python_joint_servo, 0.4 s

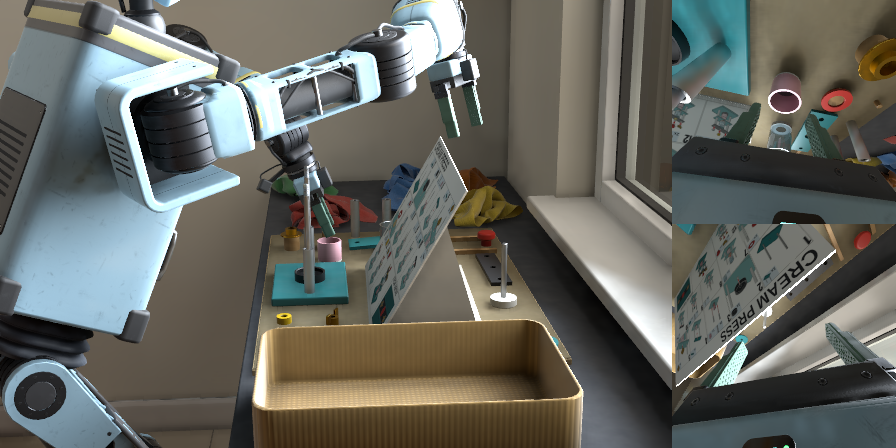R joints 126 7 -87 49 80 -103 98, 659 -128 318, 13 -22 -97, 86 52 0, 110. L joints 125 36 -123 110 -113 47 -125, 521 141 87, 33 -19 -93, 50 87 0, 63. Torso joints 416. Base. Camera -455 -1525 654, 49 82 -28, 85 -52 -3
right.servo_j([2.206, 0.128, -1.521, 0.858, 1.405, -1.789, 1.719])
right.gripper.move(0.110)
left.servo_j([2.180, 0.629, -2.149, 1.923, -1.972, 0.818, -2.181])
left.gripper.move(0.063)
torso.move(0.416)
base.move(0.000, 0.000, 0.000)

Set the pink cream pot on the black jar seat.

right.servo_j([2.206, 0.127, -1.521, 0.857, 1.405, -1.789, 1.718])
left.servo_j([2.142, 0.617, -2.153, 1.903, -2.013, 0.804, -2.161])
